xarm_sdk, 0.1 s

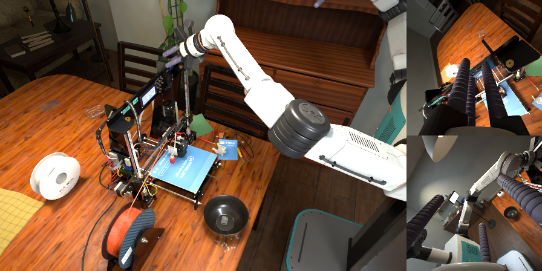R 492 -142 749, 19 98 -7, 98 -19 2, 116. L 894 90 512, 82 -5 -58, -31 -88 -37, 28. Camera 406 848 1003, 30 -65 -70, -91 -42 0
right.set_servo_cartesian([492.2, -141.9, 748.9, 167.3, -85.9, 91.8])
right.set_gripper_position(850)
left.set_servo_cartesian([894.1, 90.5, 511.6, -147.6, -47.0, -44.2])
left.set_gripper_position(208)

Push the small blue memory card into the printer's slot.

right.set_servo_cartesian([492.4, -142.1, 748.8, 166.6, -85.9, 92.5])
left.set_servo_cartesian([907.7, 89.2, 511.3, -147.8, -47.1, -44.1])
left.set_gripper_position(134)
